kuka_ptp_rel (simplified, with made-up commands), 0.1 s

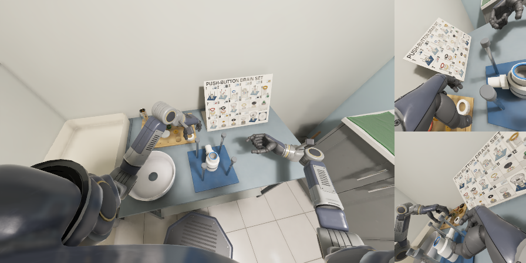R joints 57 38 -63 62 118 -82 -12, 477 -150 150, -42 90 -14, 90 43 0, 28, tips 15 17 124, 15 76 125, 7 44 74, -10 40 66, -22 39 59. L joints 41 33 -54 103 35 -84 -5, 498 135 133, -1 0 -100, -85 52 1, 66, tips 15 -6 125, 24 -87 126, 6 -87 125, -10 -41 66, -22 -39 60. Torso joints 630. Base. Head 13 52. Camera 107 16 664, 60 14 -79, 23 -97 0

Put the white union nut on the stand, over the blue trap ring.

R: GRIP(27.4)
L: PTP_REL {A1 -0.10, A2 0.38, A3 0.47, A4 -4.05, A5 0.82, A6 2.81, A7 -2.61}
